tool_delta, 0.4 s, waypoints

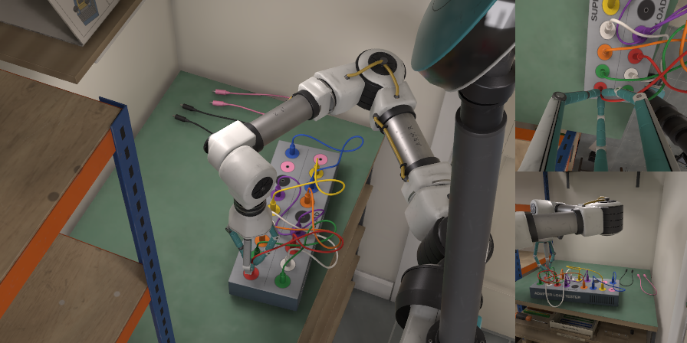R -21 1381 833, 0 100 0, 77 0 -63, 3, tips 0 -8 200, 7 4 200, -7 4 200. Base. Camera 1486, -1 79 61, 100 1 0

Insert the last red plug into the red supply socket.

R500497504500500500497t500510496i490494495m513493495 B500500500
